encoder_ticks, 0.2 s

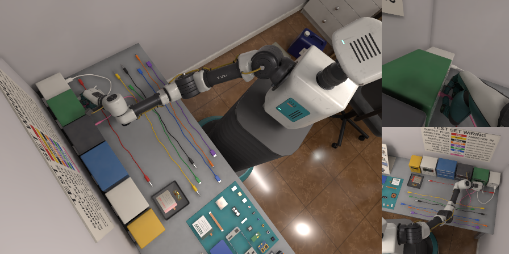R joints 29 35 50 -18 -60 107, 487 -686 35, 37 -23 -90, -26 -96 14, 0, tips 15 37 106, 19 56 109, 7 45 64, -10 42 57, -22 41 52. Torso joints 335. Base. Camera 638 -206 1118, -34 -5 -94, -61 77 18
2373,2445,2617,1848,1363,3267,0,15,37,106,19,56,109,7,45,64,-10,42,57,-22,41,52,335,0,0,2048

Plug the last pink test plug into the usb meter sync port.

2374,2444,2618,1847,1365,3266,3,17,32,108,18,61,108,7,43,74,-10,40,64,-21,39,59,335,0,0,2048
